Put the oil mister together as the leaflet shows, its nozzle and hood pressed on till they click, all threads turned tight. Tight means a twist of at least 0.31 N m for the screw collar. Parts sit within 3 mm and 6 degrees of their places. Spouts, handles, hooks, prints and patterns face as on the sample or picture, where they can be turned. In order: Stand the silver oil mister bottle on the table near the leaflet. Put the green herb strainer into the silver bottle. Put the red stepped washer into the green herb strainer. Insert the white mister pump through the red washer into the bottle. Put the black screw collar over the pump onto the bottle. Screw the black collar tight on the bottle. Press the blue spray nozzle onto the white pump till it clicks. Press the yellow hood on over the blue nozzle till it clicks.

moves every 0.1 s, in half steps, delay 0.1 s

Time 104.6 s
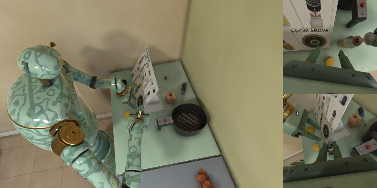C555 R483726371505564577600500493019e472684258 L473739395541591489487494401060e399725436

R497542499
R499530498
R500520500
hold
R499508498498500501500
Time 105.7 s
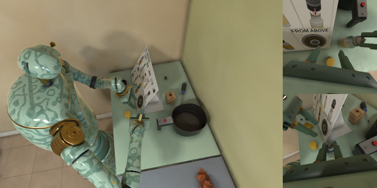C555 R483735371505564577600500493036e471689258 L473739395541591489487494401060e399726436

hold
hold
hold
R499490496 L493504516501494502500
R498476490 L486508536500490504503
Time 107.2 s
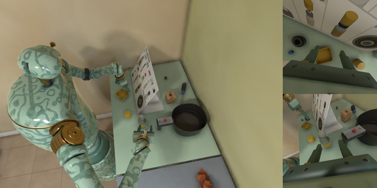C555 R490730349507557582600500491055e461671243 L455751440517599499537493407067e380724456

L460524593498470518500e475482534
L465522585498474516500e481484527
L475516566501480513500
L482510542501488508500
L490504519501494504500
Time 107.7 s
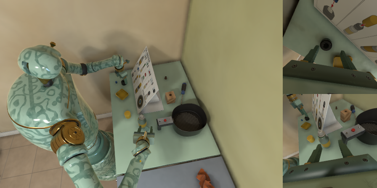C555 R490731349507557582600500491055e460671242 L445757464502600500559499420070e374719464

L496500506
L500500500500500500500
hold
hold
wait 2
L499510498500500500497
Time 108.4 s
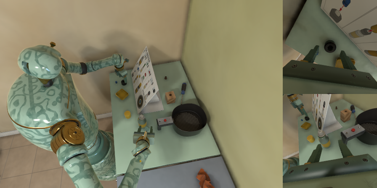C555 R490731349507557582600500491055e460671242 L444758466500600500562500421070e373718465

L499522498500500500494
L499536498
L499542496
L499538496e495516476
L499526498e497512482
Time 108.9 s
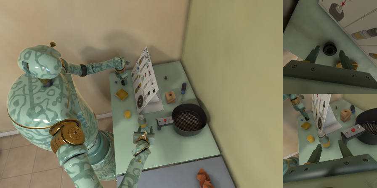C555 R490731349507557582600500491055e460671242 L444765465500600500562500421064e373721461

L499512498
hold
hold
L500500500500500500475
hold
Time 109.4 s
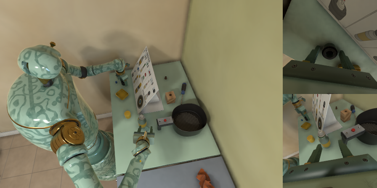C555 R490731349507557582600500491055e460671243 L444769465500600500562500421064e372723459

hold
hold
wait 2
R494510507504500500504 L500482500
R489524515510500498513 L500464496
R481542529518500497500 L505444481500504500500
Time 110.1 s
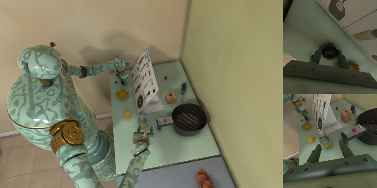C555 R490732349507556583600500491058e460672243 L444767465500600500562500421045e373722460

R476556537525500497509 L513430463
R474564538525502499500 L524424445500488500500e538464537
R473564536525504499503 L530422434500472500500e551444548
R481548527518504497500 L528424431498464501500e560428554
R487530516512502497500 L527424427496460501500e566426543
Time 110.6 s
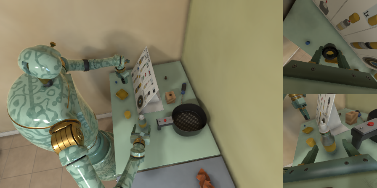C555 R484746359509536593600500490080e453697248 L449749454501600501568500427045e381714468

R492514507 L526428425496460501500e572434523
R496504501502500499500 L529432422498462501500e578440506
L534440418498462501500
L536448412498462501500
R500500500 L539460407499462498500
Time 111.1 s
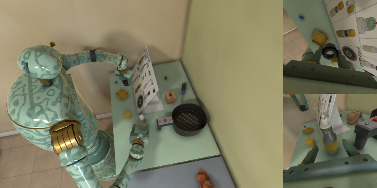C555 R482751362510531595599500489080e446705251 L458729431500600500592500460045e401696473

L540468405499462498500e579466454
L539476403497462499500e574472443
L539484403497462499500e569474436
L541492402499462498500e565480429
L541500402499462498500e557488421
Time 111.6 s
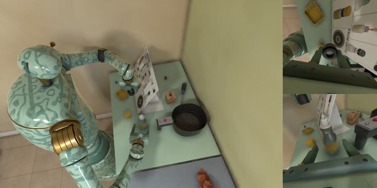C555 R482751362510531595599500489080e446705251 L469722404500600501600500495045e423685460

L541506402497462499500e549492416
L539512403497462499500e542496410
L537514408499462498500e534498411
L535514415499462498500e525498417
L526512436497462499500
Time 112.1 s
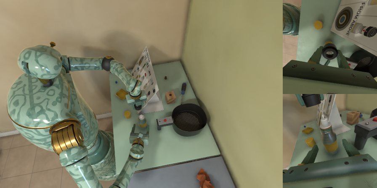C555 R482751362510531595599500489080e447705251 L480725378499600501595500532045e436682436

L516508459497460499500
L508504482499448498500
L502502495499434498500
L500500500499422498500
L498498501497416499500e502488506
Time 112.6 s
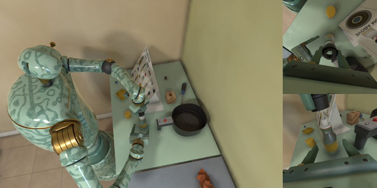C555 R482751362510531595599500490080e447705251 L483727370500600500572500570045e439679427

L500498500498412501500
L498500501498410501500
L500500500500412500500
L500498500500414500500
L498498501497426499500
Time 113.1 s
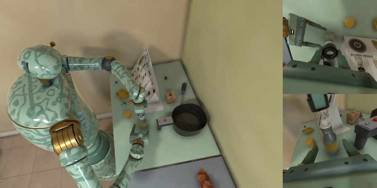C555 R482751362510531595599500490080e446705251 L483727370500600501488499599045e440674428

L498498501497444499500
L500498500500470500500
hold
L498500501500498500500
L498500501
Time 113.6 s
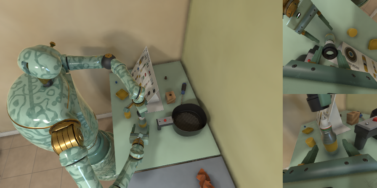C555 R482751361510531595599500490080e446705251 L483727370500600500455500589045e440670429

hold
hold
hold
R500506515 L499510498e499514496
R501514530 L499524498e498524494
R503522540 L500534500
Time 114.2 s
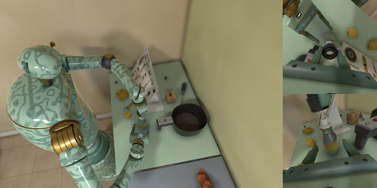C555 R482751362510531595599500489080e447706252 L483727370500600500455500589045e440672428

R502526544 L500536500
R503522540 L500532500
R501518530 L500524500
R500510515 L499518498
R500502504 L497518499
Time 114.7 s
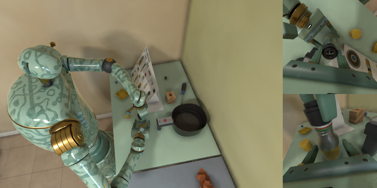C555 R483758373510531595599500490080e450713261 L484737370500600500455500589045e439678427

L497516499
L500514500
L500508500
hold
R500500500500500500465
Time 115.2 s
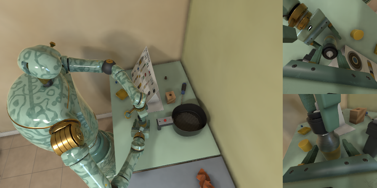C555 R483758374510531595599500489080e451713261 L483740370500600500455500589045e439680427

hold
hold
hold
hold
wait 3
L500504500499506498500
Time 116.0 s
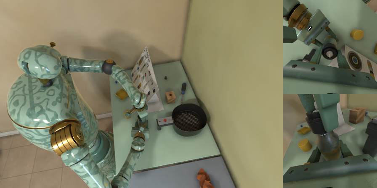C555 R483758374510531595599500489055e451713261 L483740370500600500455500589045e439680427

L500502500499516498500
L500502500499542498500
L500502500499570498500
L501502502502588499500
L501502502502600499500
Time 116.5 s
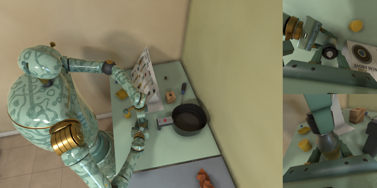C555 R483758374510531595599500489055e451713261 L483740370500600500484500599045e438681427

L501502502502604499500
L501502502502604499500
L501502502502602499500
L501502502502602499500
L501502504501602497500
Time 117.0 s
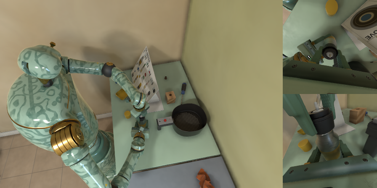C555 R483758374510531595599500489055e451713261 L483740370500600500579500562045e437685426

L501502504501604497500
L501502504502604499500e493520494
L501502504502604499500
L501502504501602497500
L501502504501602497500
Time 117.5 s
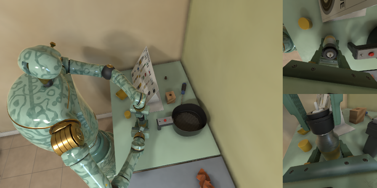C555 R483758374510531595599500489055e451713261 L483740370499600499598501478045e436689424

L503502503501604497500
L503502503501604497500
L503502503501604497500
L503502503501604497500
L503502503501604497500
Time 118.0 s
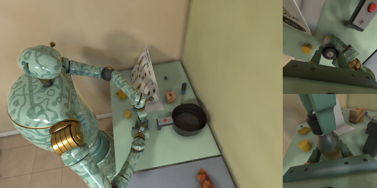C555 R484758374510531595599500489055e451713261 L483741370499600500527500404045e435691423

L503502501501604497500
L503502501501602497500
L503502501501602497500
L503502501501604497500
L503502501501600497500
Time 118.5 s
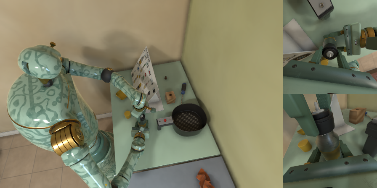C555 R484758374510531595599500489055e450713261 L483741370499600500435499424045e434693422

L503502501501586497500
L503502501499568498500e493514494
L502502499499538498500
hold
hold
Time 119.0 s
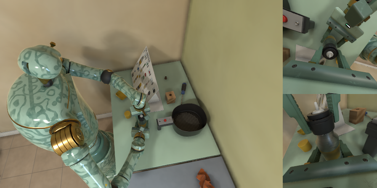C555 R484758374510531595599500489055e451713261 L483741370499600500403499474045e433695421

L502502499499494498514
L502502499499484498500
L500500500499458498500
L498498501499430498500
L498498501499414498500
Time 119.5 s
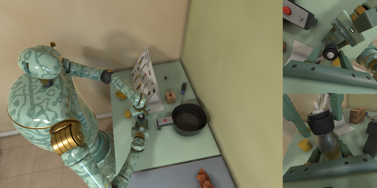C555 R483758374510531595599500490055e451713261 L483741370500600500412500452059e433695421

L500498500500404500500
L500498500500400500500
L500498500500398500500
L498500501499400498500
L500500500499400498500
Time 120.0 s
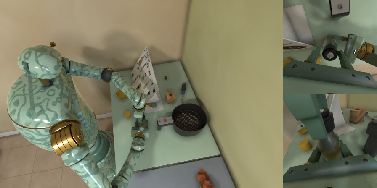C555 R483758374510531595599500490055e451713261 L483741370500600500487500401059e434693422

L500500500498398501500
L498498501498398501500e501496502
L498498501500400500500
L497500499500400500500
L500500500500400500500
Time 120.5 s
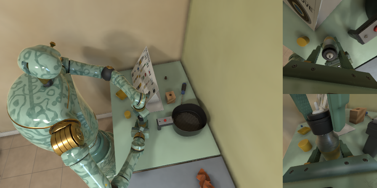C555 R483758374510531595599500489055e451713261 L483741370500600500574500433059e435691424

L500498500499400498500
L498498501497398499500
L498498501498398501500
L499500498498400501500
L499500498500400500500
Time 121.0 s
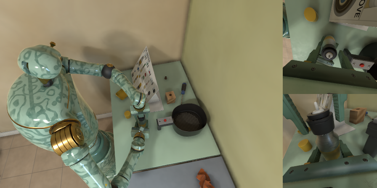C555 R483758374510531595599500489055e450713261 L483741370500600500599500514059e436688425

L500498500500398500500
L498498501498400501500e503494503
L498498501497400499500
L500500500499400498500
L500500500500400500500
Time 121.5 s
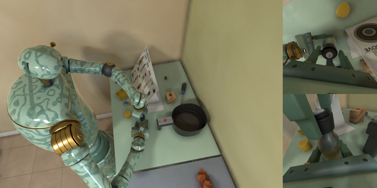C555 R483758374510531595599500489055e451713261 L483741370501600500535500594059e437685426

L497498499498400501500
L497498499498400501500
L500500500500398500500
L500498500500398500500
L498498501497402499500
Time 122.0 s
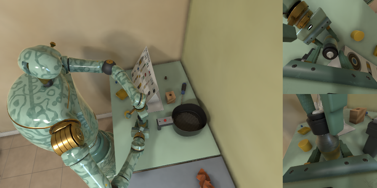C555 R483758374510531595599500489055e451713261 L483741370500600501451500587059e439680426

L498498501497416499500
L498500501500436500480
hold
L500500500500506500500
L500500500500542500500
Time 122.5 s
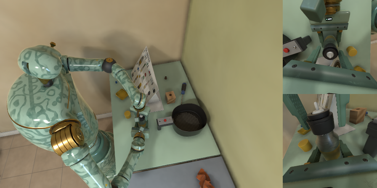C555 R483758374510531595599500490055e451713261 L483741370500600500408500539059e440677427

L500500500500570500500e495520498
L497498499500588500500
L497500499500598500500
L500500500500604500500
L500498500502604499494
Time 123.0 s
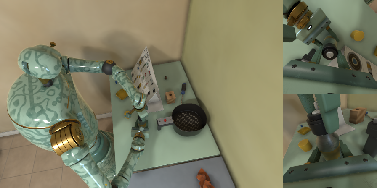C555 R483758374510531595599500489055e450713261 L483741370500600500452500588044e438681427

L500498500502602499500
L498500501502600499500
L498500501502602499500
L499498503502604499500
L501498502504604499500
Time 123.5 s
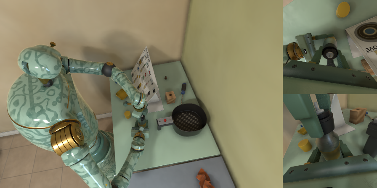C555 R483758374510531595599499489055e451713261 L483741370500600499555501583044e437685426

L501500502504602499500
L501500502504602499500
L501498504504604499500
L501498504504604499500e493516494
L501500504503602497500
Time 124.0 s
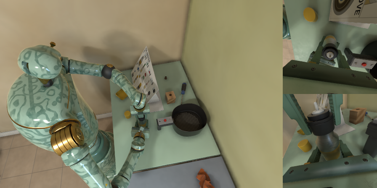C555 R484758374510531595599499489055e451713261 L483741370499600499599501510044e436688425

L501500504503602497500
L501498504503604497500
L503498503501602497500
L503498503501602497500
L503498503501602497500
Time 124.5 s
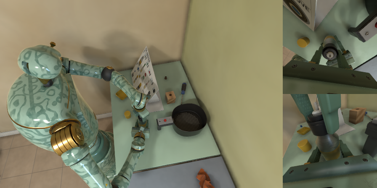C555 R484758374511531594599500489055e451713261 L483742370498600500556500417044e435691423

L503498501500602496500
L503498501500602496500
L503498501500604496500
L503498501501602497500
L503498501499602498500
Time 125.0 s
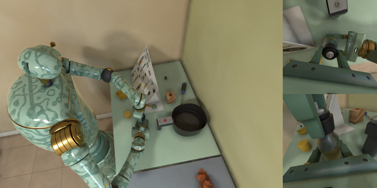C555 R484758374511531594599500489055e451713261 L483742370499600500461500408044e434693422

L502498499499604498500
L502498499499602498500
L502498499499584498500
L502498499499566498500
L500498500499538498500
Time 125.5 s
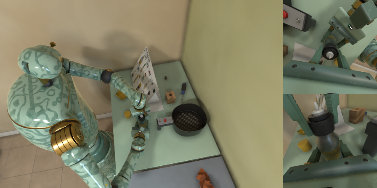C555 R484758374510531594599500489055e451713261 L483742370499600500404499471044e434695421

hold
hold
L501498497499494498515
L499498496499482498500
L499498496499456498500e499504498
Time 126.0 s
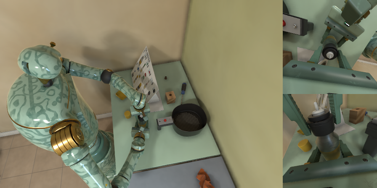C555 R483758374510531595599500489055e451713261 L483742370500600500402500479059e433695421

L499500498499428498500
L499500498498410501500
L498498501498402501500
L498498501500398500500
L500498500500396500500
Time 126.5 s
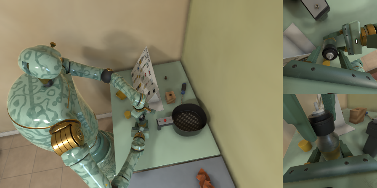C555 R483758374510531595599500489055e451713261 L483742370500600500436500423059e434694422

L500500500499398498500
L498500501499396498500
L498498501498398501500e501496502
L500498500498398501500
L499500498500396500500
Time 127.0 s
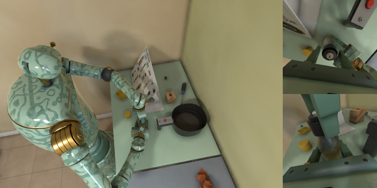C555 R483758374510531595599500490055e451713261 L483742370500600500538500408059e435692423

L498500501500398500500
L498498501500398500500
L500498500500398500500
L500500500498396501500
L498500501497396499500
